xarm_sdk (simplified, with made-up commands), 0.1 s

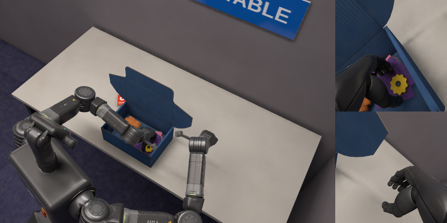R 605 -226 977, 6 2 -100, 96 28 7, 40, tips 14 19 124, 21 74 126, 4 74 125, -13 74 122, -27 77 110. L 474 2 856, -3 0 -100, -97 -24 3, 66, tips 15 -6 124, 21 -87 125, 4 -88 125, -12 -88 121, -28 -89 109. Base. Camera -91 -637 2297, 43 40 -81, 72 -69 4
right.set_servo_cartesian([604.5, -226.4, 976.9, 176.1, -0.3, 106.1])
right.set_gripper_position(353)
right.move_thumb(14.5, 19.4, 124.3)
right.move_index(21.3, 74.3, 125.6)
right.move_middle(4.0, 74.4, 125.5)
right.move_ring(-12.8, 74.4, 121.9)
right.move_little(-27.5, 76.6, 109.5)
left.set_servo_cartesian([473.5, 1.5, 855.8, 178.5, 0.1, -76.1])
left.set_gripper_position(585)
left.move_thumb(14.9, -6.3, 124.5)
left.move_index(21.2, -87.1, 125.2)
left.move_middle(3.6, -87.5, 125.4)
left.move_ring(-12.4, -87.9, 121.4)
left.move_little(-27.7, -89.4, 109.2)
base.move(0.0, 0.0, 0.0)

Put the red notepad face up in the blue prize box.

right.set_gripper_position(356)
right.move_thumb(14.7, 19.8, 124.3)
right.move_index(21.2, 73.7, 125.6)
right.move_middle(4.0, 74.0, 125.5)
right.move_ring(-12.8, 74.0, 121.9)
right.move_little(-27.4, 75.9, 109.5)
left.set_servo_cartesian([473.3, 4.1, 880.5, 178.5, 0.1, -76.6])
left.set_gripper_position(588)
left.move_thumb(15.0, -6.6, 124.5)
left.move_index(21.2, -87.3, 125.2)
left.move_middle(3.7, -87.7, 125.5)
left.move_ring(-12.3, -87.5, 121.4)
left.move_little(-27.6, -89.4, 109.4)
base.move(0.0, -0.2, 0.0)
